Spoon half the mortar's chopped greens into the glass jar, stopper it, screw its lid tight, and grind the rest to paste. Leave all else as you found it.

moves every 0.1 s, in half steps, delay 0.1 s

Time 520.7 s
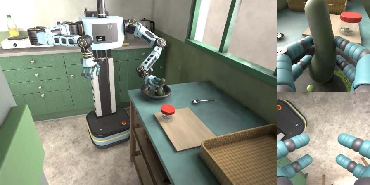C530 R432611482508600498475500403037t519474611i519527611m481527611r481474611e353555502 L537634497554517418416500445024t519520630i519480630m481473630r481525630e544588598

hold
hold
Li499545468m499547472r499454472
Li499545468m499547472r499454472
Li499545468m499547472r499454472
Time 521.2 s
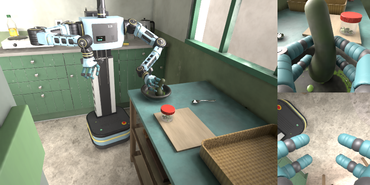C530 R432611482508600498475500403037t519474611i519527611m481527611r481474611e353555502 L537634497554517418416500445024t519520630i519480630m481473630r481525630e544588598

Li499545468m499547472r499454472
Li499545468m499547472r499454472
Li499545468m499547472r499454472
Li499545468m499547472r499454472
Li499545468m499547472r499454472
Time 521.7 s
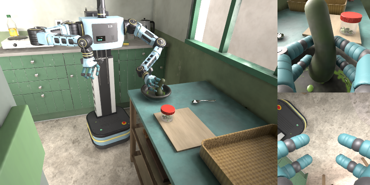C530 R432611482508600498475500403037t519474611i519527611m481527611r481474611e353555502 L537634497554517418416500445024t519520630i519480630m481473630r481525630e544588598

Li499545468m499547472r499454472
Li499545468m499547472r499454472
Lt500471486i499545468m499547472r499454472
Li499545468m499547472r499454472
Li499545468m499547472r499454472
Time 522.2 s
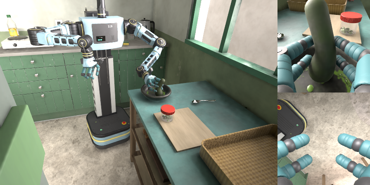C530 R432611482508600498475500403037t519474611i519527611m481527611r481474611e353555502 L537634497554517418416500445024t519520630i519480630m481473630r481525630e544588598

Li499545468m499547472r499454472
Li499545468m499547472r499454472
Li499545468m499547472r499454471
Li499545468m499547472r499454472
Li499545468m499547472r499454472
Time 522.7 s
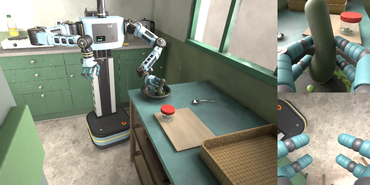C530 R432611482508600498475500403037t519474611i519527611m481527611r481474611e353555502 L537634497554517418416500445024t519520630i519480630m481473630r481525630e544588598

Li499545468m499547472r499454472
Li499545468m499547472r499454472
Li499545468m499547472r499454472
Li499545468m499547472r499454472
Li499545468m499547472r499454472
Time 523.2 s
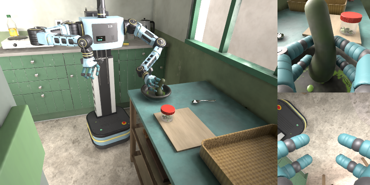C530 R432611482508600498475500403037t519474611i519527611m481527611r481474611e353555502 L537634497554517418416500445024t519520630i519480630m481473630r481525630e544588598

Li499545468m499547472r499454472
Li499545468m499547472r499454472
Li499545468m499547472r499454472
Li499545468m499547472r499454472
Li499545468m499547472r499454472
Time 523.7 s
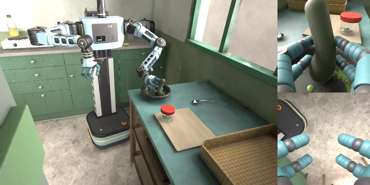C530 R432611482508600498475500403037t519474611i519527611m481527611r481474611e353555502 L537634497554517418416500445024t519520630i519480630m481473630r481525630e544588598

Li499545468m499547472r499454472
L496500510499502502500i499545468m499547472r499454472
L493494519i499545468m499547472r499454472
L485492536i499545468m499547472r499454472
L478492547499500502500i499545468m499547472r499454471
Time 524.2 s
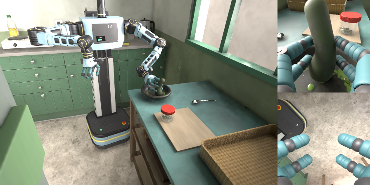C530 R432612482508600498475500403037t519474611i519527611m481527611r481474611e353555502 L536634499553518417416500446024t519520630i519480630m481473630r481525630e545587600

L476498546i499545468m499547472r499454471
L483504534i499545468m499547472r499454471
L490508520i499545468m499547472r499454471
Li499545468m499547472r499454471
Li499545468m499547472r499454471
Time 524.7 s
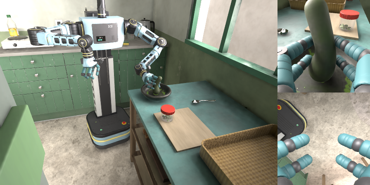C530 R432611482508600498475500403037t519474611i519527611m481527611r481474611e353555502 L533634506553517417416499446024t519520630i519480630m481473630r481525630e546588604

Li499545468m499547472r499454471
Li499545468m499547472r499454471
Li499545468m499547472r499454471
Li499545468m499547472r499454471
L504504517i499545468m499547472r499454471
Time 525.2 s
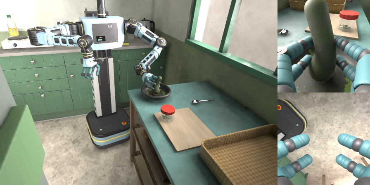C530 R432611482508600498475500403037t519474611i519527611m481527611r481474611e353555502 L533634506553517417416499446024t519520630i519480630m481473630r481525630e546588604

L511506540i499545468m499547472r499454471
L498506548i499545468m499547472r499454471
L467506538i499545468m498547472r499454471
L447506505t500472486i499545468m498547472r499454471
L446506462i499545468m498547472r499454471
